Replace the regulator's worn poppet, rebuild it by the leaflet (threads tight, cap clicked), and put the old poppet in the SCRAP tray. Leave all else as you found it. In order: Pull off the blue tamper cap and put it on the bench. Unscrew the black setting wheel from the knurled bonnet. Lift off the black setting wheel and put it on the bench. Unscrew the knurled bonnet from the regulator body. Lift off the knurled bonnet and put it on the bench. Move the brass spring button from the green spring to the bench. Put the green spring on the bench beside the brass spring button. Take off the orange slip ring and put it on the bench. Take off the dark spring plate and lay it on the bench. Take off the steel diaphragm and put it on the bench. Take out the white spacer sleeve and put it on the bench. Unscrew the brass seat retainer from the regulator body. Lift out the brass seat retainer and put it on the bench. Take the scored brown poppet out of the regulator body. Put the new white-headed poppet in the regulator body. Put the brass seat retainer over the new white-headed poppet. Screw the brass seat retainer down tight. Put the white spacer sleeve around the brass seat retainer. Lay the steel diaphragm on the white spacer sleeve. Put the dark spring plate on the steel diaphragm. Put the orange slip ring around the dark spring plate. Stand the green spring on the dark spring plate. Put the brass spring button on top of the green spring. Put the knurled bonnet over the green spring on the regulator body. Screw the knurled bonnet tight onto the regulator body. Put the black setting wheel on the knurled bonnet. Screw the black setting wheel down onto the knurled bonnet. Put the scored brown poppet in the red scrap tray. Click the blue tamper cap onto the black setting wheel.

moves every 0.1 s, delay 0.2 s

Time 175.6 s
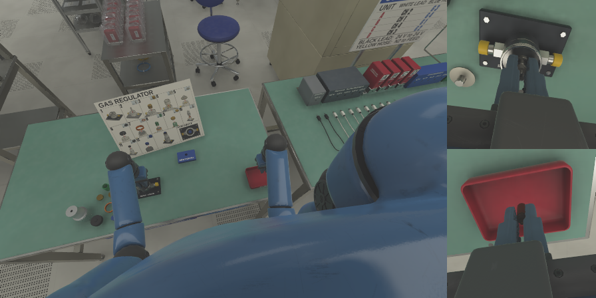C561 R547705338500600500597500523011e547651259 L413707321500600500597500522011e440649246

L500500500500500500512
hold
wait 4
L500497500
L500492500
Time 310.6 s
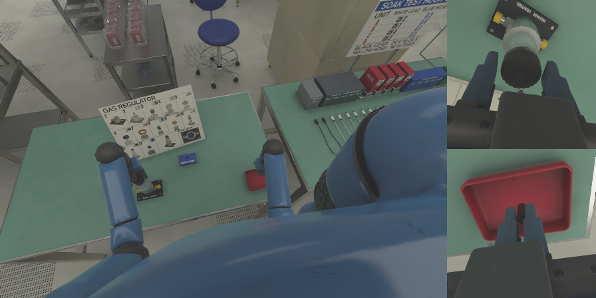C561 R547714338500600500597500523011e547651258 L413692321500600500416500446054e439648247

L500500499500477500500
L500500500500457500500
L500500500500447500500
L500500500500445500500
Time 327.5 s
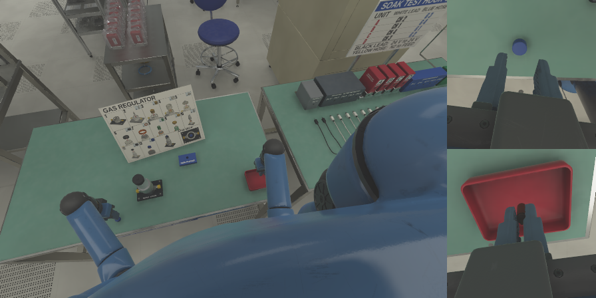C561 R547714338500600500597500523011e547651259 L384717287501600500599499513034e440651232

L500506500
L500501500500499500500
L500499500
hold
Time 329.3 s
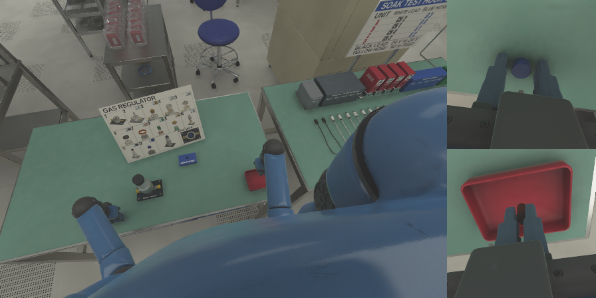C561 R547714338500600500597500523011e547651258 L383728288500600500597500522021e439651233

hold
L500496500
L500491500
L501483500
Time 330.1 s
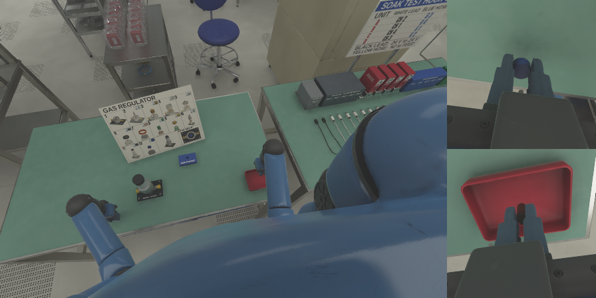C561 R547714338500600500597500523011e547651259 L385715289500600500597500522021e441651232

L520466523
L523466526
L523465527
L523465527
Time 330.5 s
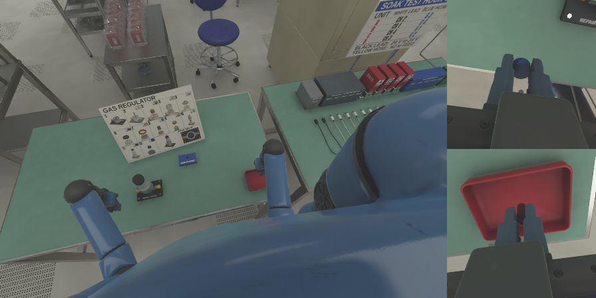C561 R547714338500600500597500523011e547651258 L393701298500600500597500522021e441651234

L523466526
L523471526
L523477526
L522486525
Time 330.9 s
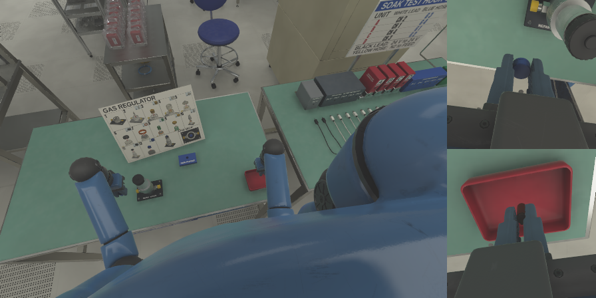C561 R547714338500600500597500523011e547651259 L403687309500600500597500522021e439650241

L520494524
L516499519
L511500512
L505499506
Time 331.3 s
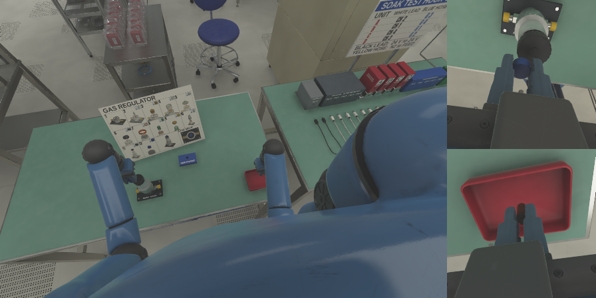C561 R547714338500600500597500523011e547651258 L411683319500600500597500522021e438648248

hold
hold
L500500499
hold
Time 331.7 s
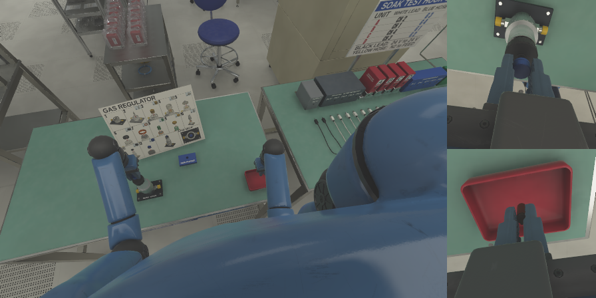C561 R547714338500600500597500523011e547651259 L413683321500600500597500522021e439648249

L500503500
L500508500
L500512500
L500510500
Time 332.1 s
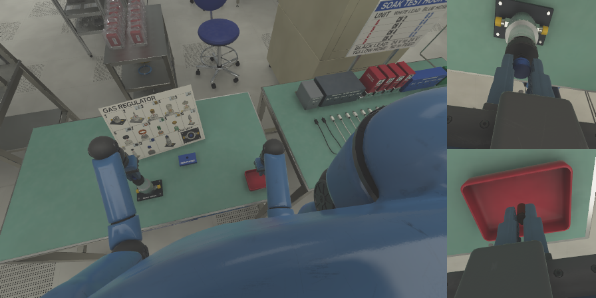C561 R547714338500600500597500523011e547651258 L413685321500600500597500522021e439648249

L500507500
L500505500
L500504500
L500506499
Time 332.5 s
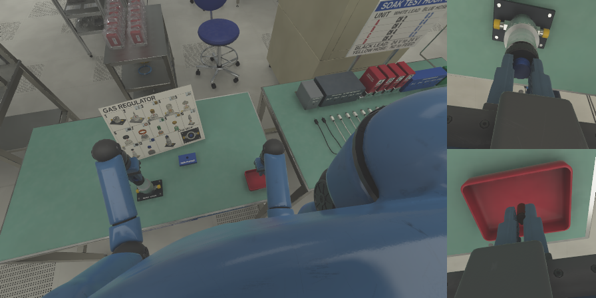C561 R547714338500600500597500523011e547651259 L413688321500600500597500522021e439648248

L500507499
L500507500
L500505500
L500501500
L500499500
L500498500
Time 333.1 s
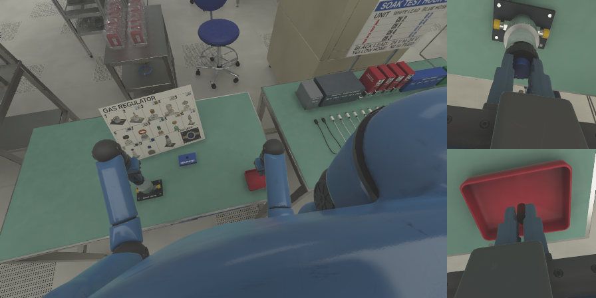C561 R547714338500600500597501523011e546651259 L413688322500600500597500522021e439648249

hold
hold
R500510499
R500520500
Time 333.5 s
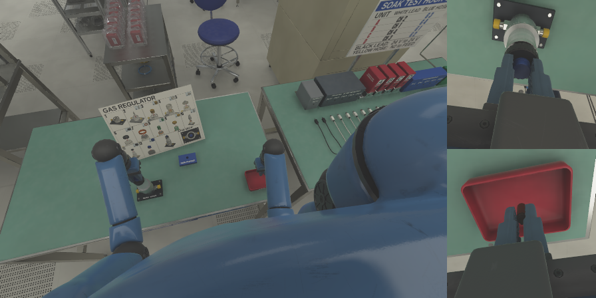C561 R547714338500600500597500523011e547651258 L413688321500600500597500522021e439648248

R500520500501500499500
R500515500501500499519 L500498500500500500512
R500508499
R500502500
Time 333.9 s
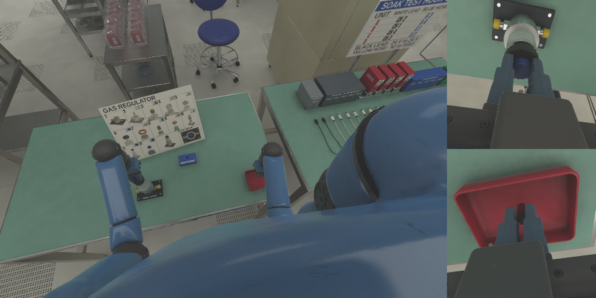C561 R547722338501600500597499523011e547651259 L413688321500600500597500522021e439648248

hold
hold
hold
R500498500 L500499499
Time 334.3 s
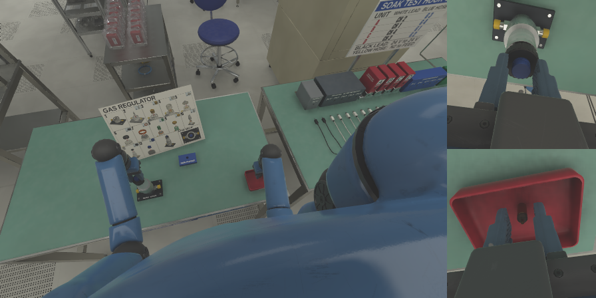C561 R547722338500600500597499523030e547651259 L413688321500600500597500522033e439648248

R500489500 L500493499
R500479499500500500540 L499488499500500500540
R500469499500500500540 L492488497500500500540
R500463500500500500540 L483492493500500500540
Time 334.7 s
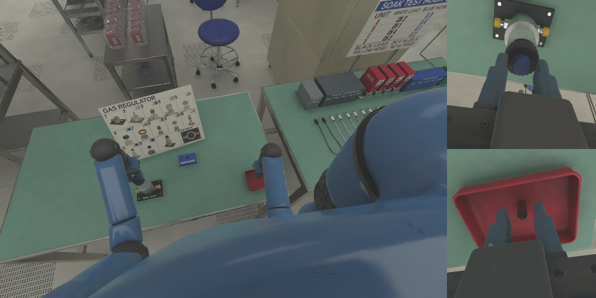C561 R547718338500600500597499523030e547651258 L413685321500600500597500522033e439648249

R500466500500500500540 L472496488500500500540
R500474500500500500540 L464499484500500500540
R500486500499500500540 L460500483500500500540
R500496500499500500540 L459501483
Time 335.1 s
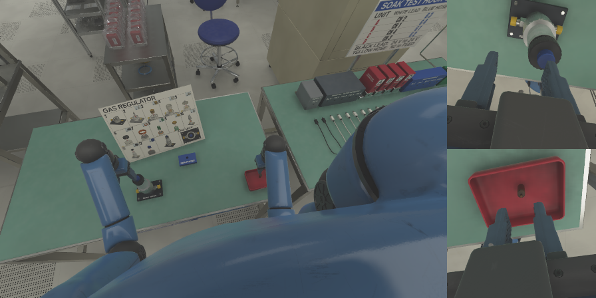C561 R547703338500600501597499523031e547651258 L401683316501600500597499522068e435648248

R500500500500500500540 L460501483
R500500500500500500534 L462501483
L471500487
L481500492
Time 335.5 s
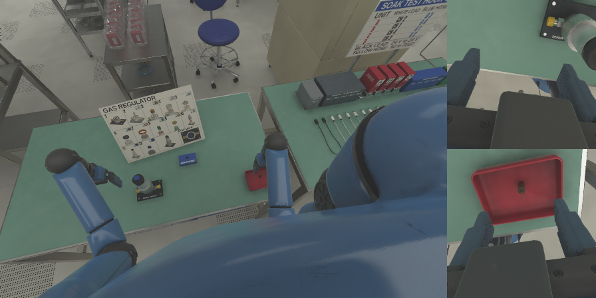C561 R547702338500600500597500523088e547651258 L384683308501600500598499522094e430647248

L491500496
hold
L500499500
hold
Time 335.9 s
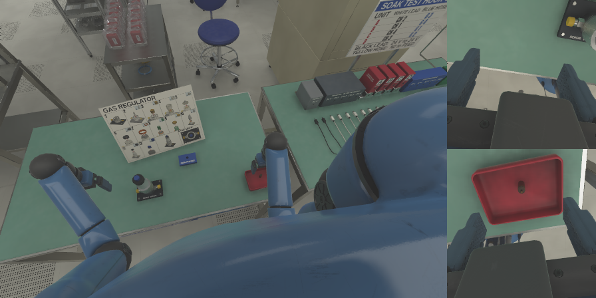C561 R547702338500600500597500523094e547651258 L378683306501600500598499522094e428647248

hold
hold
hold
hold
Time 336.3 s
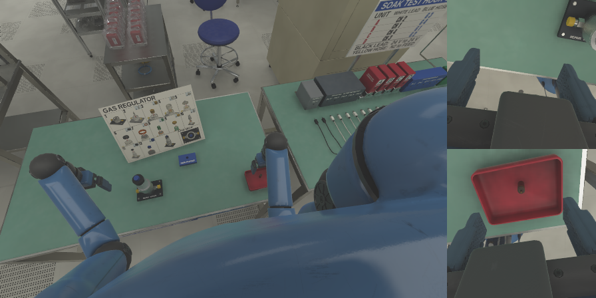C561 R547702338500600500597500523094e547651258 L378683306500600500598500522094e428647248

hold
hold
hold
hold
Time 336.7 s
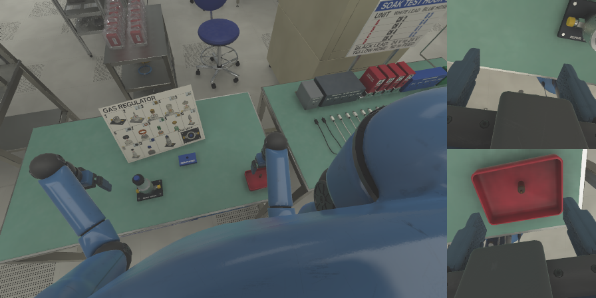C561 R547702338500600500597500523094e547651258 L378683306500600500598500522094e428647248

done
